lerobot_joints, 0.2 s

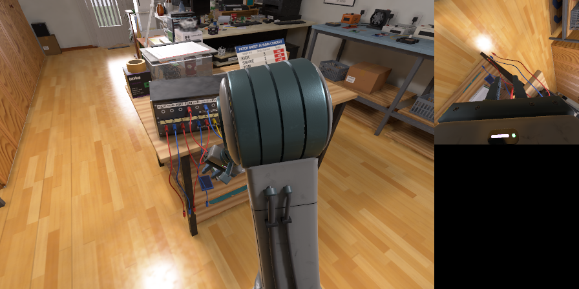R joints -32 15 -41 128 69 42 -41, 510 63 781, 37 44 -82, 24 81 54, 26. Torso joints 293. Base. Head -11 39. Camera 7 134 1316, 76 -15 -63, -19 -98 0
{"j1.pos": -31.6, "j2.pos": 15.4, "j3.pos": -41.3, "j4.pos": 127.8, "j5.pos": 68.7, "j6.pos": 42.3, "j7.pos": -41.0, "grip.pos": 24, "t1.pos": 292.7, "forward.pos": 0.0, "left.pos": 0.0, "turn_left.pos": 0.0, "pan.pos": -10.9, "tilt.pos": 39.0}

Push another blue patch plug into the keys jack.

{"j1.pos": -26.0, "j2.pos": 26.5, "j3.pos": -38.8, "j4.pos": 131.4, "j5.pos": 87.6, "j6.pos": 47.3, "j7.pos": -47.5, "grip.pos": 24, "t1.pos": 292.8, "forward.pos": 0.0, "left.pos": 0.0, "turn_left.pos": 0.0, "pan.pos": -10.9, "tilt.pos": 39.0}
